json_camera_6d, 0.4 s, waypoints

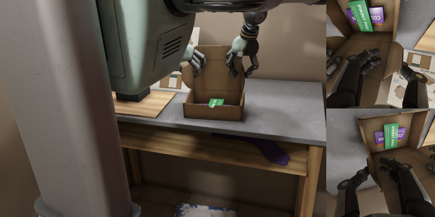R 282 -140 1180, -7 73 68, -93 -29 21, 19, tips 0 -32 145, 23 6 146, 0 5 146, -23 28 147. L 120 -151 1238, 49 53 69, -83 5 56, 29, tips 0 41 145, 23 -11 146, 0 -6 147, -23 -29 147. Base. Camera 594, -9 -89 -45
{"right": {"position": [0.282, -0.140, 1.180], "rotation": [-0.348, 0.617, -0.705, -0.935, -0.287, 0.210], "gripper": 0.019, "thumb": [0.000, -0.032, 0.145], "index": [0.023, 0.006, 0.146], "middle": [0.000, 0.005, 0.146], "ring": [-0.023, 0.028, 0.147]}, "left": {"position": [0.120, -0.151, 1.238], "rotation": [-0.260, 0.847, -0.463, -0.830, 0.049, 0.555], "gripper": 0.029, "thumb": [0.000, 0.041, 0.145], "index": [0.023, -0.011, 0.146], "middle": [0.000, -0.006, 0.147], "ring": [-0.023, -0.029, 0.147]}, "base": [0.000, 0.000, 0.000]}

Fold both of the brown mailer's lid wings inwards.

{"right": {"position": [0.281, -0.140, 1.181], "rotation": [-0.344, 0.619, -0.706, -0.936, -0.287, 0.204], "gripper": 0.000, "thumb": [0.000, -0.014, 0.140], "index": [0.023, -0.001, 0.143], "middle": [0.000, -0.003, 0.143], "ring": [-0.023, 0.018, 0.145]}, "left": {"position": [0.122, -0.151, 1.237], "rotation": [-0.262, 0.847, -0.463, -0.828, 0.049, 0.558], "gripper": 0.027, "thumb": [0.000, 0.040, 0.145], "index": [0.023, -0.005, 0.146], "middle": [0.000, -0.005, 0.147], "ring": [-0.023, -0.030, 0.147]}, "base": [0.000, 0.000, 0.000]}
